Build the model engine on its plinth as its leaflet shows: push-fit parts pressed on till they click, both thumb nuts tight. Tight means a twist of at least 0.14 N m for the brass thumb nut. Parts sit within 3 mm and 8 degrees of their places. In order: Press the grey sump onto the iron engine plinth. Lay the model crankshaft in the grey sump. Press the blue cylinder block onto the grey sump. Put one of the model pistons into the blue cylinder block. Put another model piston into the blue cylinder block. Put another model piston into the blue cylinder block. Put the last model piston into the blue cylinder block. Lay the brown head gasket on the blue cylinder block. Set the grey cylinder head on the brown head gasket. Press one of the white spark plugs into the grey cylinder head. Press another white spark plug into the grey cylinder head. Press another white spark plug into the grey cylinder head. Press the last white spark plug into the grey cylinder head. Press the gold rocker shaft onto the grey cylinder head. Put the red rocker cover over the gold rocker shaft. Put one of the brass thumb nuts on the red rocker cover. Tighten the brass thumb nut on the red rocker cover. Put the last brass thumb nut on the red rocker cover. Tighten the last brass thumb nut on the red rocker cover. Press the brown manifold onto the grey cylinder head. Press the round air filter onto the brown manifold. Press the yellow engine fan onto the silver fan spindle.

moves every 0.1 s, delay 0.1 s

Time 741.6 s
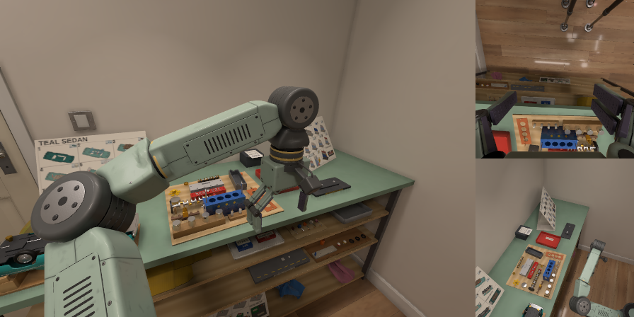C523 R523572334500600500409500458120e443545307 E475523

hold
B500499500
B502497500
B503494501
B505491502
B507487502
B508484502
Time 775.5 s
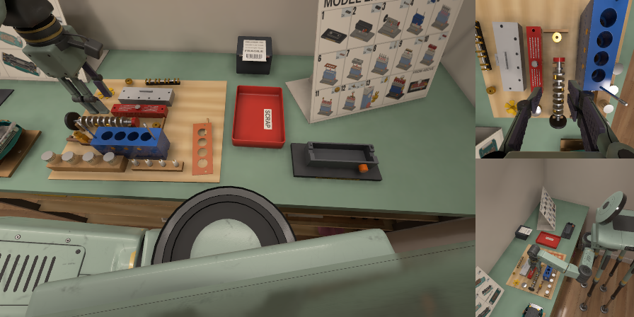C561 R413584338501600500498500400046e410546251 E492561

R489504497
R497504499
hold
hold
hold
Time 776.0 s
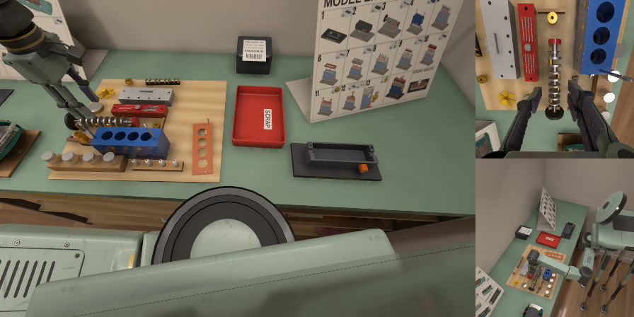C561 R404586336500600500498500400047e409548249 E492561

hold
R500503500503500500500
R500507499507500500500
R501511499510500500500
R501513499511500499500
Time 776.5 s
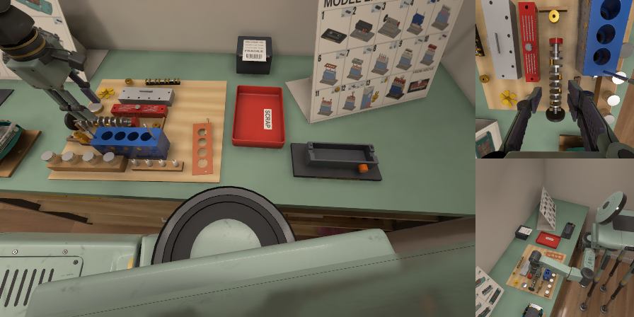C561 R404588336500600507498507400046e409550246 E492561

R501519499507500499500
R500523499
R500520500
R500513500
R500506500
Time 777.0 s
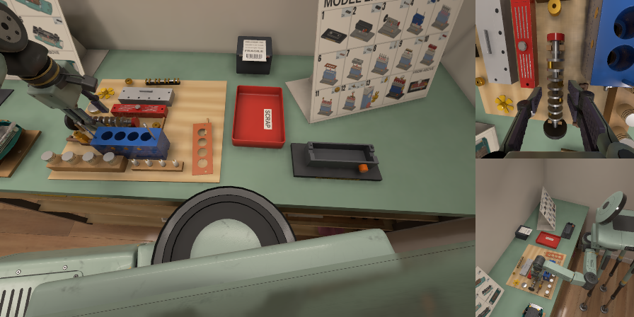C561 R404598335501599515498515401046e408558239 E492561

hold
hold
R500500500500500500460
R500500500500500500460
R500500500500500500460
R500500500500500500460
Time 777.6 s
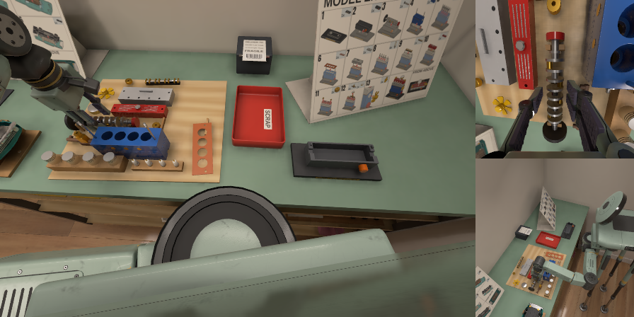C561 R404599336501599515499515401039e408559238 E492561

R500500500500500500465
hold
hold
hold
R500494500
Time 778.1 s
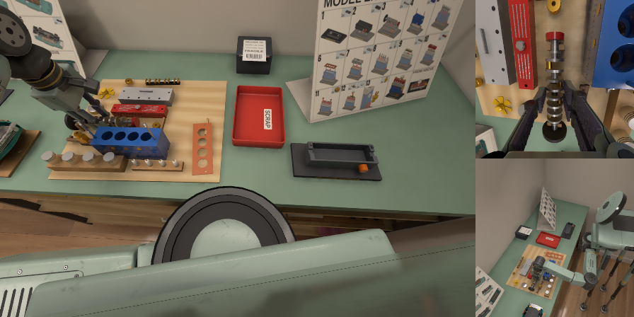C561 R404599336501599515499515401030e408559238 E492561

R500485500
R500479500
R500480500
R500485500
hold
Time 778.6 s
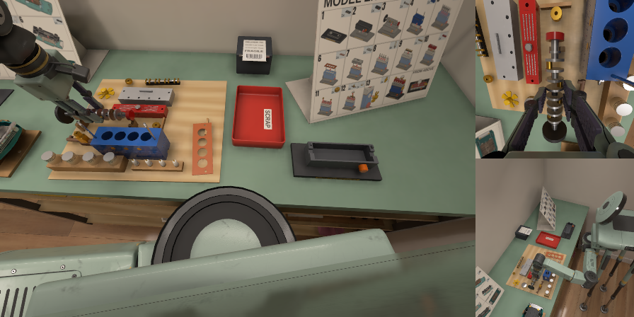C561 R404590336501599515498515401030e408555239 E492561

hold
R500500500
hold
R506496501
R518489503
R532486505
